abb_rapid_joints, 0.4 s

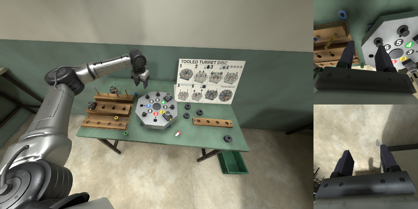R joints 107 89 -90 132 102 -103 6, 322 -411 263, 0 0 -100, 62 -79 0, 61. L joints 84 64 -82 90 87 -92 42, 538 441 170, 0 0 -100, 27 -96 0, 48. Torso joints 295. Base. Head 40 54. Camera 216 47 629, 46 38 -80, 64 -77 0
T_ROB_R: MoveAbsJ [107.5,89.4,-89.8,132.0,102.2,-102.8,5.9], vmax, fine, tool0;
T_ROB_R: g_MoveTo 60.5;
T_ROB_L: MoveAbsJ [83.7,63.9,-81.9,90.5,87.3,-92.3,42.1], vmax, fine, tool0;
T_ROB_L: g_MoveTo 47.8;
Set_torso [294.6];
Set_base [0.0,0.0,0.0];
Set_head [39.9,53.5];

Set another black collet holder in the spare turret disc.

T_ROB_L: MoveAbsJ [79.4,74.3,-80.5,87.6,87.2,-89.1,43.9], vmax, fine, tool0;
Set_head [39.8,53.6];
